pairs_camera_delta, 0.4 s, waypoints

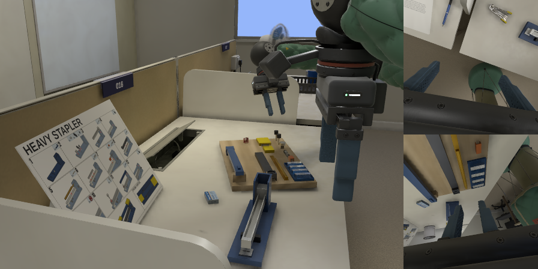R 239 -76 1253, 15 93 -32, 99 -13 9, 29. L 167 44 491, 1 96 30, 16 -29 94, 110. Camera 500, 0 -95 -30

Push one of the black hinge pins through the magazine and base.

R: position x=+41 y=+6 z=+159 rotation rx=-12.8 ry=-6.8 rz=-2.7 | L: position x=+0 y=+0 z=+1
